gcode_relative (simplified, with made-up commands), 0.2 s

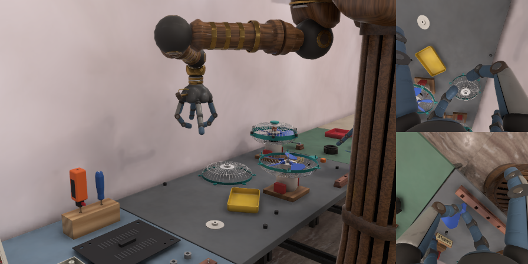R 390 -441 105, 12 3 -99, -29 96 0, 6, tips 0 -13 178, 126 0 171, 0 13 178, -125 0 173. L 502 436 299, 0 0 -100, 33 94 -1, 34, tips 0 27 163, 146 0 157, 0 -27 162, -144 0 159. Base. Camera -850 1142 653, 86 -45 -24, -47 -88 0

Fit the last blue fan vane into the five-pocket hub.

T1 G91 G1 X-2.9 Y35.5 Z32.6 A0.1 B1.2 C-10.0 S0.0
T1 M100 (index) -5.6 0.0 2.4
T2 G91 G1 X-0.3 Y-0.1 Z0.2 A0.0 B0.0 C0.0 S34.1
